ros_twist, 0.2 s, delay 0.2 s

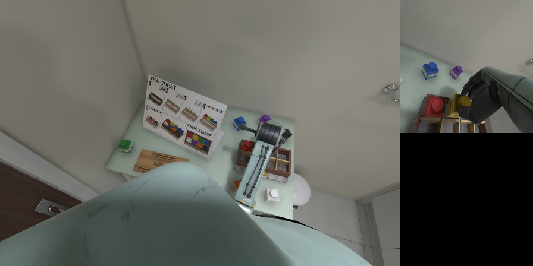R 531 321 142, 3 1 -100, 91 40 3, 25, tips 20 34 148, 30 78 150, 8 79 150, -13 52 67. Base. Head 62 57. Camera 63 62 893, 26 48 -84, 88 -47 0

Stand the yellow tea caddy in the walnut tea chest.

twist: {linear: {x: -0.001, y: 0.002, z: -0.101}, angular: {x: 0.00, y: 0.00, z: 0.00}}
gripper: {position: 0.011}
thumb: {thumb_x: 0.000, thumb_y: 0.000, thumb_z: 0.000}
index: {index_x: 0.000, index_y: 0.000, index_z: 0.000}
middle: {middle_x: 0.000, middle_y: 0.000, middle_z: 0.000}
ring: {ring_x: 0.000, ring_y: 0.000, ring_z: 0.000}
cmd_vel: {linear: {x: 0.000, y: 0.000}, angular: {z: 0.00}}
head: {pan: 0.00, tilt: 0.00}
